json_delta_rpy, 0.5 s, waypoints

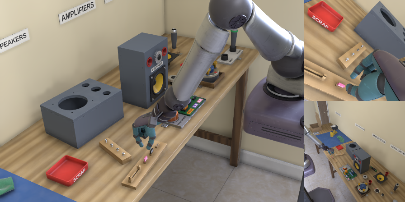R 443 226 885, 0 0 -100, 100 -1 0, 4, tips 15 33 125, 16 61 125, 7 44 74, -10 40 66, -21 39 60. Base. Camera -136 1123 1691, 45 -73 -51, -86 -50 -3

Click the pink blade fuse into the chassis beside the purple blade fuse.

{"arm": {"position": {"x": 0.7, "y": -1.2, "z": -46.1}, "rotation": {"roll": 0.0, "pitch": 0.1, "yaw": 1.0}, "thumb": {"thumb_x": 0.2, "thumb_y": 0.1, "thumb_z": 0.0}, "index": {"index_x": -0.2, "index_y": -0.8, "index_z": -0.1}, "middle": {"middle_x": 0.0, "middle_y": 0.0, "middle_z": 0.1}, "ring": {"ring_x": 0.0, "ring_y": -0.1, "ring_z": -0.1}, "little": {"little_x": -0.2, "little_y": 0.1, "little_z": -0.3}}, "base": {"forward": 0.0, "left": -0.1, "turn_left": 0.0}}
